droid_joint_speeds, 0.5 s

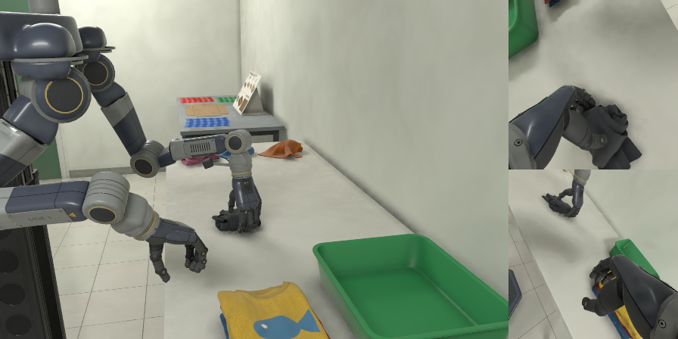R joints -29 -43 58 125 68 -69 -51, 280 -282 917, 8 5 -100, 85 53 9, 41, tips 15 19 124, 21 75 125, 4 75 125, -12 76 122, -27 78 110. L joints 14 29 -39 78 24 -94 -46, 454 116 835, -15 44 -88, -28 84 47, 66, tips 15 -7 125, 21 -87 126, 4 -87 125, -13 -88 122, -27 -90 109. Torso joints 650. Base. Camera 300 -1071 1377, 17 94 -31, 98 -18 -1

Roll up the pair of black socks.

[0.00, 0.00, 0.00, 0.00, 0.00, 0.00, 0.00, 0.57, 0.000, 0.000, 0.000, 0.000, 0.000, 0.000, 0.000, 0.000, 0.000, 0.000, 0.000, 0.000, 0.000, 0.000, 0.000, 0.03, -0.02, 0.00, 0.00, -0.01, 0.01, -0.03, 0.49, 0.000, -0.017, 0.000, 0.000, 0.018, 0.000, 0.000, 0.020, 0.000, 0.000, 0.020, 0.000, 0.000, 0.021, 0.000, 0.000, 0.000, 0.000, 0.000]
